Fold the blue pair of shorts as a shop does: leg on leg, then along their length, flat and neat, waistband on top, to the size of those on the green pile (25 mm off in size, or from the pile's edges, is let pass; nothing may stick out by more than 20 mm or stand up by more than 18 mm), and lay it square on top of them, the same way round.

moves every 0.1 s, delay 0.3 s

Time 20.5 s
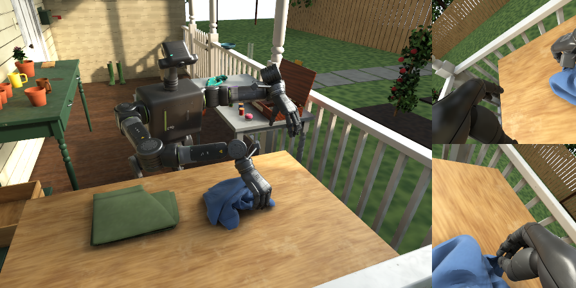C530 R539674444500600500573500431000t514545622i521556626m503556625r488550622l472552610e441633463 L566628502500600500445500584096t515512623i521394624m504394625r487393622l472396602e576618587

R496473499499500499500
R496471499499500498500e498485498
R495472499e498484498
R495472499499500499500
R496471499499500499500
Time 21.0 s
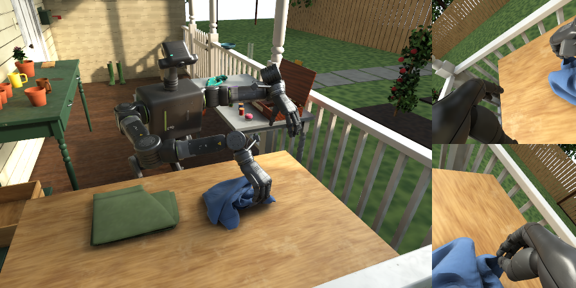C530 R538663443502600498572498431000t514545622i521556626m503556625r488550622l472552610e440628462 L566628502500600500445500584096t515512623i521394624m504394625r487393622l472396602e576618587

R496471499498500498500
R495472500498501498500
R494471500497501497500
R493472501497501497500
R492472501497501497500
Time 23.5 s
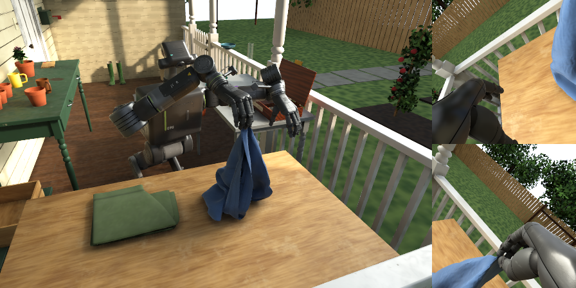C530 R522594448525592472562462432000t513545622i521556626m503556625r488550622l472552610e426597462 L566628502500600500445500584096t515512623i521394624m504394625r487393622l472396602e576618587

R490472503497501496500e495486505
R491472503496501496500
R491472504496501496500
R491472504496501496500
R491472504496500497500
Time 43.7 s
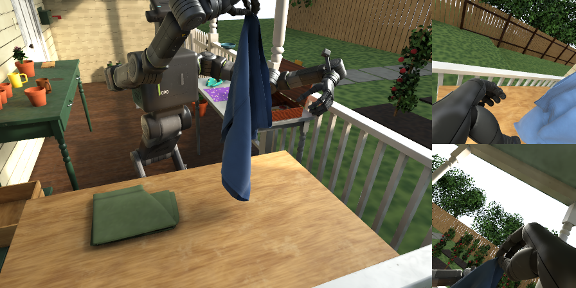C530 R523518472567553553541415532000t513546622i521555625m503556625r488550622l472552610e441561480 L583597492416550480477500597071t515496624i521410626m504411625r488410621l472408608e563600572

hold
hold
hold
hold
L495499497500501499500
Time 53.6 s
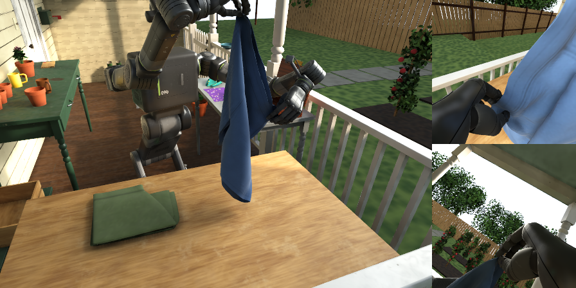C530 R514519469566555551544416533000t513546622i521555625m503556625r488550622l472552610e437566476 L550601477433574501508506600000t515452621i523441627m505442625r487450622l473447609e556605561

R481506492 L512480514495493494500
R482507493499500502500 L511480514495494494500
R482508493 L510479514495494494500
R483509494499501501500 L509478513495494494500
R485510494499501501500 L508478512496494493500
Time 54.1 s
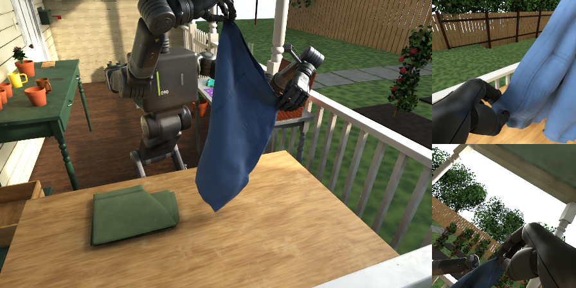C530 R504523464566557549546418534000t513546621i521555625m503556625r488550622l472552610e432571471 L558592483442581486497515599000t515452621i523441627m505442625r487450622l473447609e561605570

R485511493499501501500e488510492 L508477512496494493500
R486510494499501501500 L507477512495494494500
R486511495 L506477512495494494500
R487512496499500501500 L505475511495494494500
R489513496499500502500 L504475510496494494500
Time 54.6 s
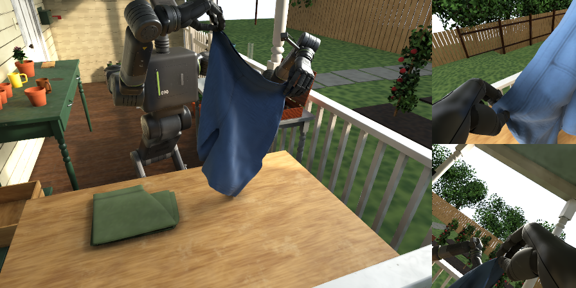C530 R497528461566559547548419534000t513546621i521555625m503556625r488550622l472552610e426577468 L564582489454585474488524596000t515452621i523441627m505442625r487450622l472447609e565602576

R490513496499501502500 L504475510496494494500
R491513496 L503475510495494494500
R491513496500501501500 L502474509495494493500
R492514497499501501500 L500474508495494493500
R493514498 L499474508496494494500
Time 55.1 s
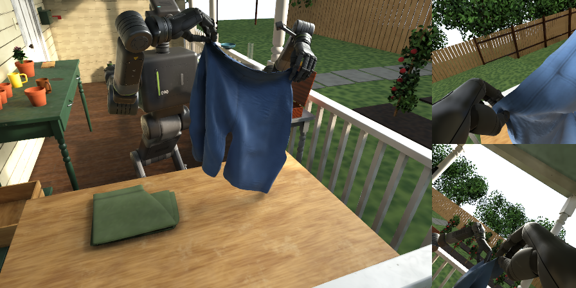C530 R492536458565561545550421535000t513546621i521555625m503556625r488550622l472552610e422584466 L567570493467586462481533592000t515451621i523441627m505442625r487450622l473447609e567598580

R495515499499500501500 L498474508496494494500
R496514499499501501500 L497474507495494494500
R496514499499501501500 L497475506495494494500
R496513499 L497476506496495495500
R497510500500500501500 L497481504497496496500
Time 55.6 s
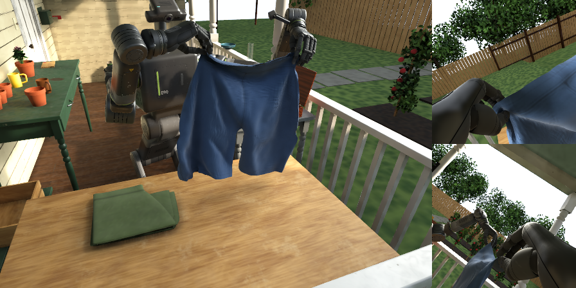C530 R490543457564563543552422535000t513546621i521555625m503556625r488550622l472552610e420590465 L568558496480586453476542587000t515451621i523441627m505442625r487450622l473447609e567593581

R498507500 L497486503498497497500
hold
hold
L498498501499500500500
hold
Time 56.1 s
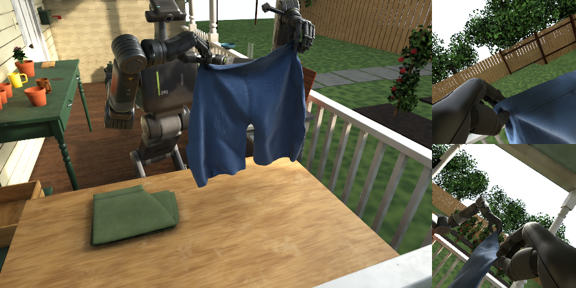C530 R489549456564564543553423535000t513546621i521555625m503556625r488550622l472552610e418595465 L568549498490584447473549583000t515451621i523441627m505442625r487450622l473447609e568588582

hold
hold
hold
L499499501
hold
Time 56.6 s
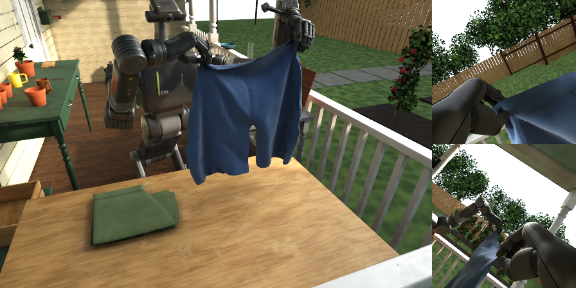C530 R490549456564564543553423535000t513546621i521555625m503556625r488550622l472552610e418595465 L568549498490584446473550582000t515451621i523441627m505442625r487450622l473447609e568589582

hold
hold
hold
hold
hold
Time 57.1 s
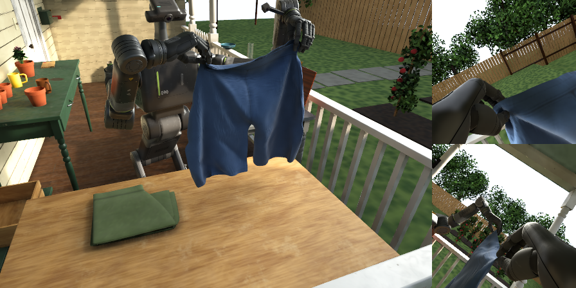C530 R490549456564564543553423535000t513546621i521555625m503556625r488550622l472552610e418595465 L568549498490584446473550582000t515451621i523441627m505442625r487450622l473447609e568589582

hold
hold
hold
hold
hold
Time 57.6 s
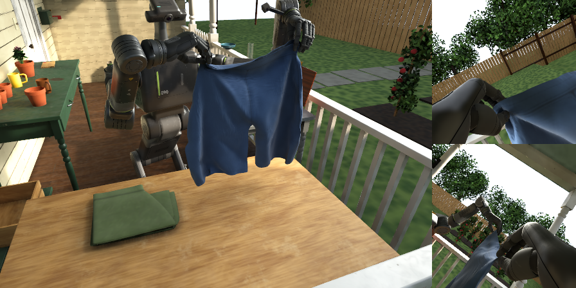C530 R490549456564564543553423535000t513546621i521555625m503556625r488550622l472552610e418595465 L568549498490584446473550582000t515451621i523441627m505442625r487450622l473447609e568589582

hold
hold
hold
hold
hold
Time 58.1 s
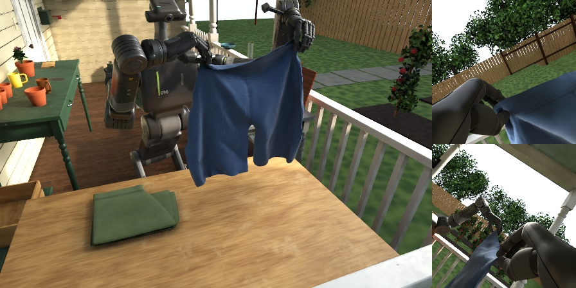C530 R490549456564564543553423535000t513546621i521555625m503556625r488550622l472552610e418595465 L568549498490584446473550582000t515451621i523441627m505442625r487450622l473447609e568589582

hold
hold
hold
hold
hold
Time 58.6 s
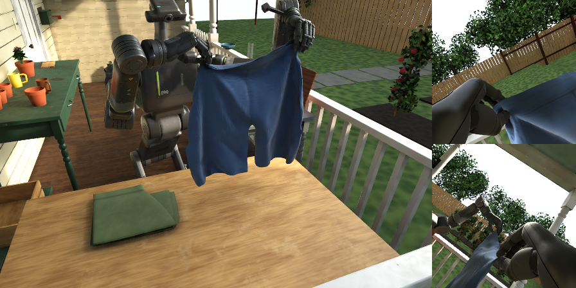C530 R490549456564564543553423535000t513546621i521555625m503556625r488550622l472552610e418595465 L568549498490584446473550582000t515451621i523441627m505442625r487450622l473447609e568589582

hold
hold
hold
hold
hold
hold
